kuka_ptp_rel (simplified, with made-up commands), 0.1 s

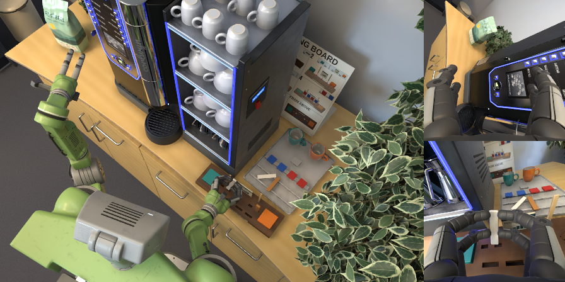R joints -43 -29 20 124 105 75 -48, 479 -72 84, 95 -10 -29, -17 -96 -21, 10, tips 18 -13 131, 18 13 131, -18 13 131, -18 -14 131. L joints 49 13 76 87 135 147 -90, 443 524 440, 74 50 -44, 60 -20 78, 126, tips 18 74 147, 18 -74 147, -18 -74 147, -18 74 147. Torso joints 646. Base. Camera -19 -275 1493, 39 23 -89, 47 -88 -2

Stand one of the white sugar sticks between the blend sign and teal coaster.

R: PTP_REL {A1 -0.11, A2 0.08, A3 -0.59, A4 -0.63, A5 -0.53, A6 -0.69, A7 0.95}
R: GRIP(0.0)
